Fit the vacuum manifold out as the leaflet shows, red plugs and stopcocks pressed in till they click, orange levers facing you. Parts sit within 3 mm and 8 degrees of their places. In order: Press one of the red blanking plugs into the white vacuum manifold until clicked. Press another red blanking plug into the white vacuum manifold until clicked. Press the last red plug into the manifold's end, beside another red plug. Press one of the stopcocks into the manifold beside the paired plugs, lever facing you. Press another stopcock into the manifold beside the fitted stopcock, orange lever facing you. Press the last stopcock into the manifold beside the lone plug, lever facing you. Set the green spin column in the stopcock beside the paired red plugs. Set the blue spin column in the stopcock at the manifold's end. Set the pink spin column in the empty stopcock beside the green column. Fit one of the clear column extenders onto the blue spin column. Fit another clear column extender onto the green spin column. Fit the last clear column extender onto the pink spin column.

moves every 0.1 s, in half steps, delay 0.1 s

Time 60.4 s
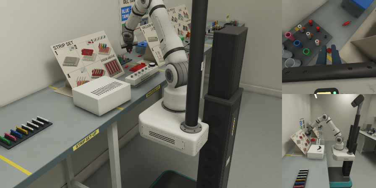C525 R477627691498573568597484521011e513529584

R520492367490526518500
R516496369491532513500
R510498369493532507500
R509498368497534503500
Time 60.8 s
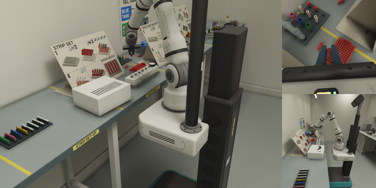C525 R481625663498577564600496507011e518517567

R509498368500536500500
R509500371501536501500
R509502371501536501500
R509502371504536501500
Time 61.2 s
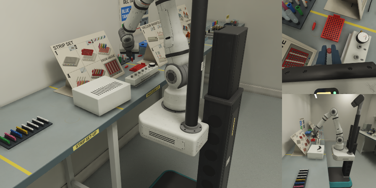C525 R483624635512577563599498483011e520512551

R508502375504534501500
R507500388504530501500
R507500412503524500500
R505502437500518500500
